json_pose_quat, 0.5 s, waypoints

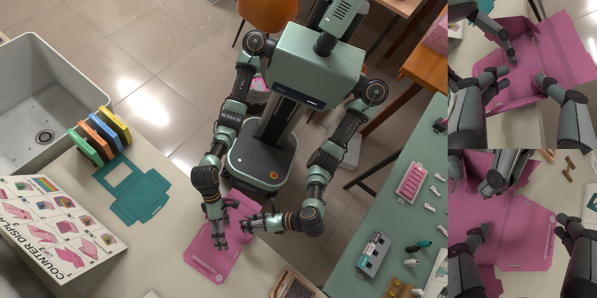R 736 -55 52, 40 56 -72, 83 12 55, 105, tips 0 -61 145, 12 60 147, -12 60 147. L 664 4 46, 16 -71 -69, -75 37 -55, 40, tips 0 29 145, 12 -28 147, -12 -28 147. Base. Camera 950 -100 1039, -46 -8 -89, -39 91 12
{"right": {"position": [0.736, -0.055, 0.052], "rotation": [0.006, -0.548, -0.749, -0.372], "gripper": 0.105, "thumb": [0.000, -0.061, 0.145], "index": [0.012, 0.060, 0.147], "middle": [-0.012, 0.060, 0.147]}, "left": {"position": [0.664, 0.004, 0.046], "rotation": [0.096, 0.412, -0.822, 0.381], "gripper": 0.040, "thumb": [0.000, 0.029, 0.145], "index": [0.012, -0.028, 0.147], "middle": [-0.012, -0.028, 0.147]}, "base": [0.000, 0.000, 0.000]}

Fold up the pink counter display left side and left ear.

{"right": {"position": [0.735, -0.054, 0.048], "rotation": [0.003, -0.546, -0.750, -0.374], "gripper": 0.109, "thumb": [0.000, -0.066, 0.145], "index": [0.012, 0.061, 0.147], "middle": [-0.012, 0.061, 0.147]}, "left": {"position": [0.677, 0.008, 0.043], "rotation": [0.101, 0.471, -0.799, 0.361], "thumb": [0.000, 0.030, 0.145]}}
